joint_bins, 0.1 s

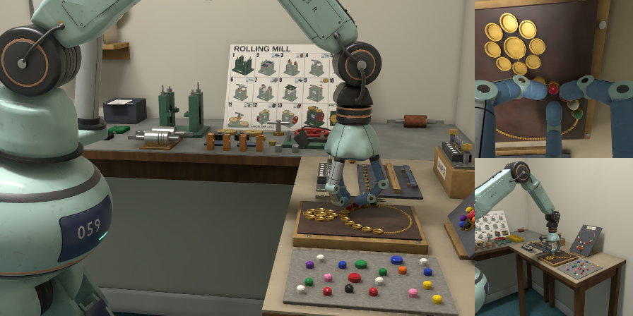R joints -19 38 93 -4 40 -47, 489 176 30, 0 0 -100, 36 93 0, 17, tips 0 -17 133, 14 8 132, -14 8 132. Torso joints 253. Camera 682 -789 367, -38 89 -25, 92 39 -1

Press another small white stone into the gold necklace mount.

131 125 131 129 128 116 33 128 128 128 128 128 128 128 128 128 128
